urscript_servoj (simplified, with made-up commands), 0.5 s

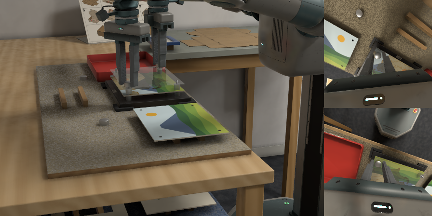R joints 106 31 -94 121 -76 87 -101, 483 -96 86, 0 0 -100, -18 98 0, 32. L joints 108 26 -104 94 106 -84 104, 627 108 85, 0 0 -100, 63 -78 0, 32. Torso joints 581. Base. Camera 882 1459 452, -24 -92 -31, -97 26 -1
right: servoj([1.8443, 0.5402, -1.6392, 2.1049, -1.3324, 1.5156, -1.7703])
right: rq_move(191)
left: servoj([1.8936, 0.4535, -1.8126, 1.6369, 1.8490, -1.4576, 1.8132])
left: rq_move(192)
set_torso([0.581])
set_base([0.000, 0.000, 0.0000])

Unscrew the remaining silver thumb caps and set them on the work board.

right: servoj([1.9378, 0.5315, -1.7524, 2.1053, -1.2940, 1.4193, -0.5235])
left: servoj([1.8280, 0.4652, -1.7121, 1.6342, 1.7961, -1.5304, 0.5560])
set_torso([0.580])
